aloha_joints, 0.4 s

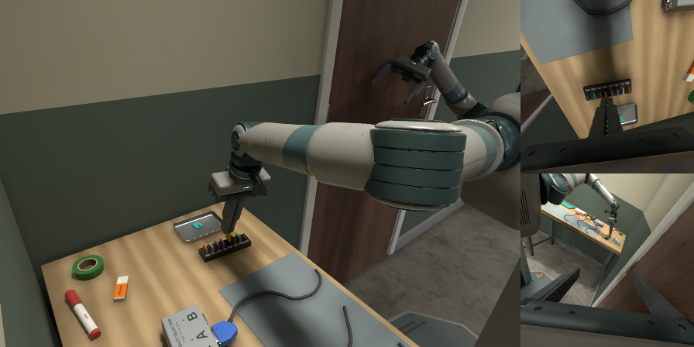R joints 67 30 -34 103 -65 85 -49, 543 -32 1135, -20 86 -48, 89 36 28, 128. L joints 58 118 -71 115 93 -60 4, 321 703 913, 25 10 -96, -7 99 9, 3. Torso joints 631. Camera -292 967 1409, 77 -44 -46, -47 -88 4
[1.010, 2.059, -1.247, 2.007, 1.619, -1.045, 0.074, 0.02, 1.176, 0.523, -0.591, 1.794, -1.138, 1.492, -0.856, 1.00, 0.631]

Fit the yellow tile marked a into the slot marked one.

[0.973, 2.022, -1.151, 2.133, 1.531, -1.170, 0.260, 0.03, 1.173, 0.523, -0.592, 1.795, -1.139, 1.491, -0.858, 1.00, 0.632]
